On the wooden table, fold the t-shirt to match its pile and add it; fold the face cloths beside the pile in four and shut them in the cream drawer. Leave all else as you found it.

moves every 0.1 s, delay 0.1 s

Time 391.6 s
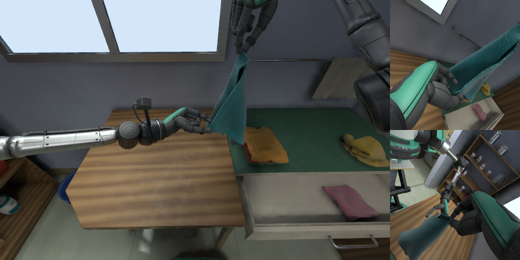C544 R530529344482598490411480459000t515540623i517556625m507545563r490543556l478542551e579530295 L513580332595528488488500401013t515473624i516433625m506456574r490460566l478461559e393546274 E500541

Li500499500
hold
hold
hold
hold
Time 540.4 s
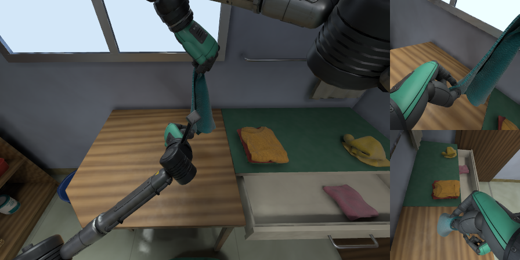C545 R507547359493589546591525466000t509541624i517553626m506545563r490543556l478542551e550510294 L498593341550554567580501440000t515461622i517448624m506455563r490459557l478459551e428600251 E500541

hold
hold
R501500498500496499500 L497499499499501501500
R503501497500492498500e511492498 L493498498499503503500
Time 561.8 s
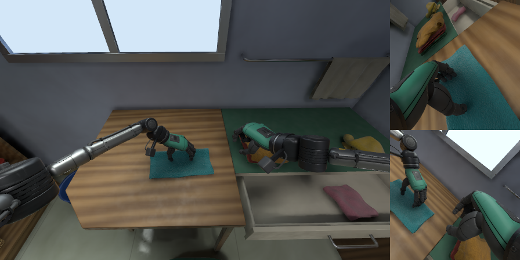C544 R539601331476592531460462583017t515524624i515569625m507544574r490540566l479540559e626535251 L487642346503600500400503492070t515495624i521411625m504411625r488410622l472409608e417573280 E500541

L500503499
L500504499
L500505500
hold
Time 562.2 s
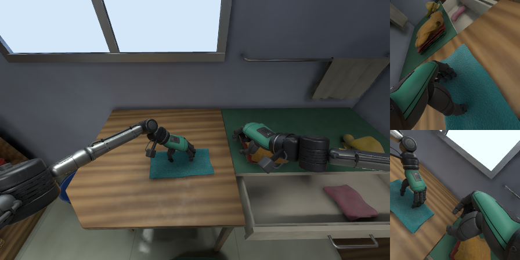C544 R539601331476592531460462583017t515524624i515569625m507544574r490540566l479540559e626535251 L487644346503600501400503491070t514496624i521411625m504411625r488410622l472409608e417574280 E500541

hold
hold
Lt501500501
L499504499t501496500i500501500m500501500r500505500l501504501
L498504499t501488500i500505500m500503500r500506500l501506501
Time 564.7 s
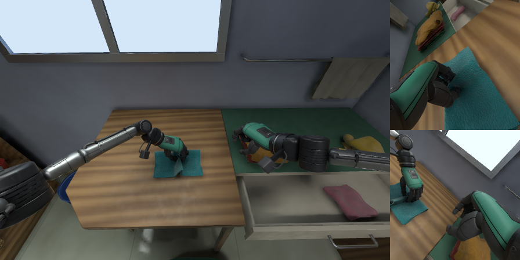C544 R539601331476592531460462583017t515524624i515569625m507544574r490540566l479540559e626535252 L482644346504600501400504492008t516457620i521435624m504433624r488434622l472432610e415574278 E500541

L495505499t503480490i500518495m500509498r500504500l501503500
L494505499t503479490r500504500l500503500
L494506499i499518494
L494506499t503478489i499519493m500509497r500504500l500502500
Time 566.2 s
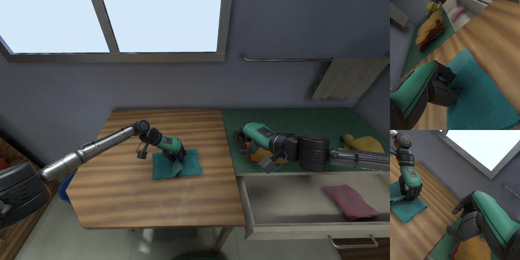C544 R539601331476592531460462583017t515524624i515569625m507544574r490540566l479540559e626535252 L480644346504600501400504492006t517457621i521437625m504435625r487439622l472439610e413574277 E500541

L499488500499501501500t503475487m500510496l500501500
L500479500i498520492r500503500
L502474500
L503472500m501510496
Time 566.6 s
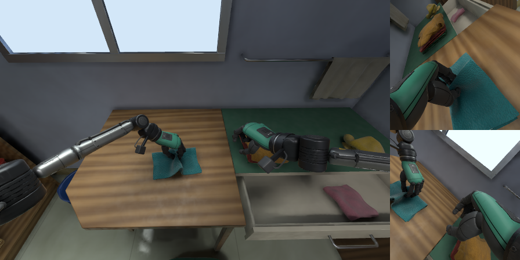C544 R539601331476592531460462583017t515524624i515569625m507544574r490540566l479540559e626535251 L480637345503600500400503492006t517457621i521438625m503436625r487440622l472440610e412572277 E500541

L504472500
L503473501500501499500
L503473501500501498500
L504473500500501498500
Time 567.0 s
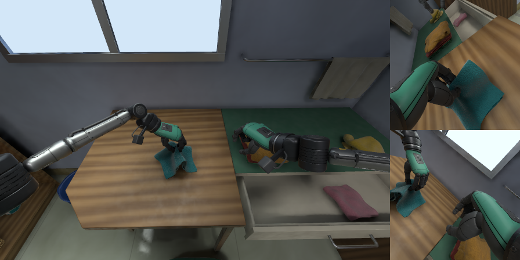C544 R539601331476592531460462583017t515524624i515569625m507544574r490540566l479540559e626535251 L481625346504600500400504493005t516457621i520437625m504437625r487441622l472440610e409568278 E500541

L505473500500501498500e497489504
L505473501500501498500
L505477501
L504483500499500499500
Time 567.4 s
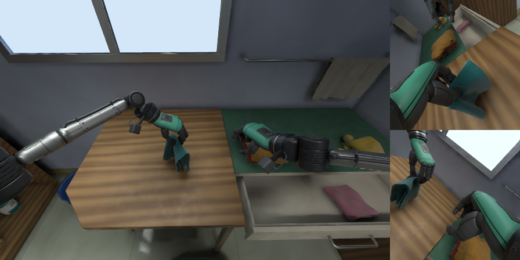C544 R539601331476592531460462583017t515524624i515569625m507544574r490540566l479540559e626535251 L484614346507600501400507495005t516457621i520437625m504437625r487441622l472440610e408564280 E500541

L503488500
hold
hold
hold
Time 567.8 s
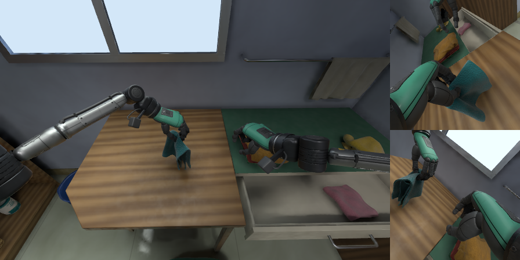C544 R539601331476592531460462583017t515524624i515569625m507544574r490540566l479540559e626535251 L485610346507600500400507495005t516457621i520437625m504437625r487441622l472440610e408563280 E500541

hold
hold
hold
hold
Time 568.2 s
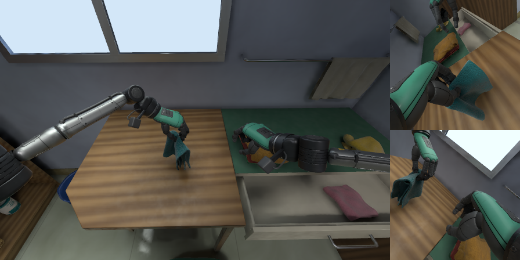C544 R539601331476592531460462583017t515524624i515569625m507544574r490540566l479540559e626535251 L485610346507600500400507495005t516457621i520437625m504437625r487441622l472440610e408563280 E500541

hold
hold
hold
hold
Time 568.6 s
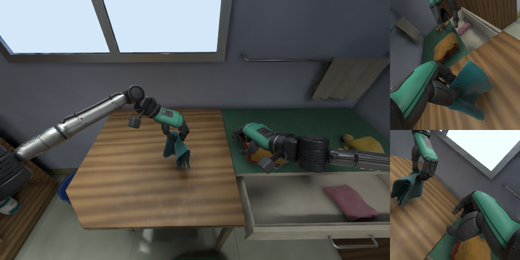C544 R539601331476592531460462583017t515524624i515569625m507544574r490540566l479540559e626535251 L485610346507600500400507495005t516457621i520437625m504437625r487441622l472440610e408563280 E500541

hold
hold
hold
hold
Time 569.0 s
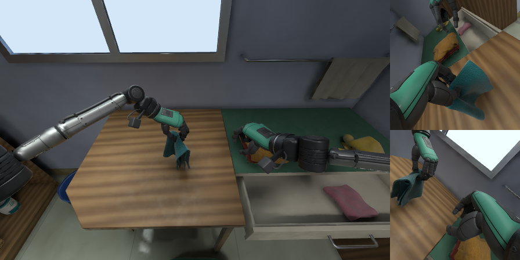C544 R539601331476592531460462583017t515524624i515569625m507544574r490540566l479540559e626535251 L485610346507600500400507495005t516457621i520437625m504437625r487441622l472440610e408563280 E500541

hold
hold
hold
hold
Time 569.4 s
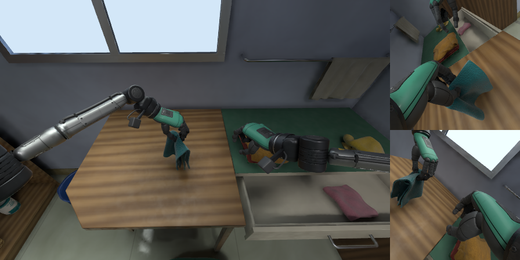C544 R539601331476592531460462583017t515524624i515569625m507544574r490540566l479540559e626535251 L485610346507600500400507495005t516457621i520437625m504437625r487441622l472440610e408563280 E500541

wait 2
L495503498501501498500
L490507497501500495500
L485510496501500493500i500521492
L482511496501500492500t503475487l501501500
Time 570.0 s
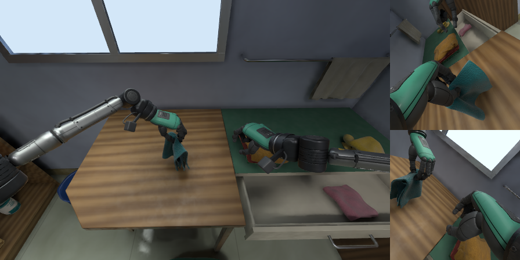C544 R539601331476592531460462583017t515524624i515569625m507544574r490540566l479540559e626535251 L482612345512599501401512495005t516457621i520437625m504437625r487441622l472440610e406564278 E500541

L480510496501500493500r501502499
L479508496500500495500t503475487
L479507496500500496500m501511496
L478506496500500496500r500502499
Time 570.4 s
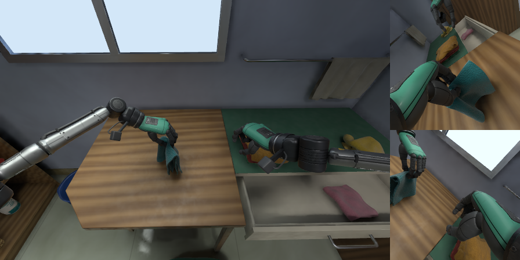C544 R539601331476592531460462583017t515524624i515569625m507544574r490540566l479540559e626535251 L474616343521598502402521495005t516456621i520437626m504436625r488441622l473441610e401567272 E500541

L478506496500500496500
L478506496500500496500t503475487
L478506497500500496500r500502500e492500492
L479508497500500495500e493500492
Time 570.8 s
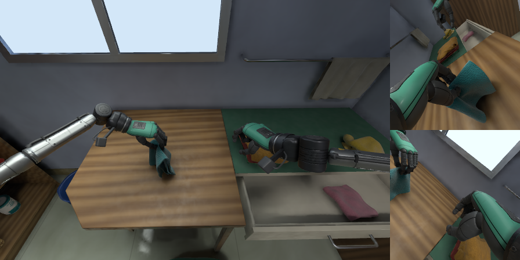C544 R539601331476592531460462583017t515524624i515569625m507544574r490540566l479540559e626535251 L464619342527596502404527495005t516456621i520437626m504436626r487441622l473441610e397568267 E500541

L480509496500500495500
L481510496500500495500i500523491r500503499
L481512497500500495500
L481513496500500495500l500501500
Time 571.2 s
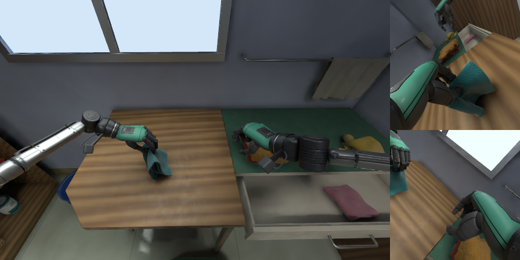C544 R539601331476592531460462583017t515524624i515569625m507544574r490540566l479540559e626535251 L456623340534594502406534495004t517455621i520436626m504436626r487442622l473441610e395569264 E500541

L481513496500500494500
L482514496500500494500m500512495
L482514496500500495500
L482514497501500495500
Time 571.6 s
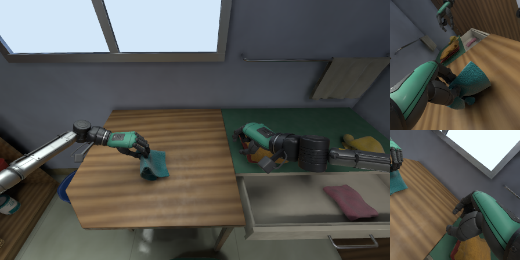C544 R539601331476592531460462583017t515524624i515569625m507544574r490540566l479540559e626535251 L448629339542591503409542495004t517455621i521436626m504436626r487442622l473442610e395572261 E500541

L482514497501500495500
L483514496500500495500
L483513495500499495500
L483513496500499496500
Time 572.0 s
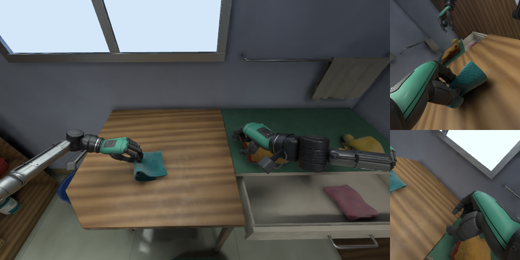C544 R539601331476592531460462583017t515524624i515569625m507544574r490540566l479540559e626535251 L441635337549587503413549495004t517455621i521436626m503436626r487442622l473442610e397575261 E500541

L486511497500499497500
L490508498500500497500
Lt503476487
L499501500
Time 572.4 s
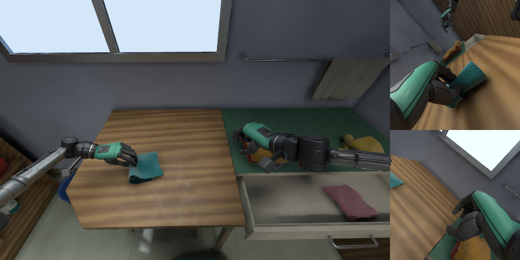C544 R539601331476592531460462583017t515524624i515569625m507544574r490540566l479540559e626535251 L435639336553585504416553495004t517454621i521436626m503436626r487442622l473442610e400577263 E500541

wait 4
Lt501486493i500517494m501508496r501499500l499497500
Lt499506501i500505498m501501498r501493500l500493500
Lt498519504i500496499m501496499r501489499l499489500
Lt498521503i500495499m500495499l500492500
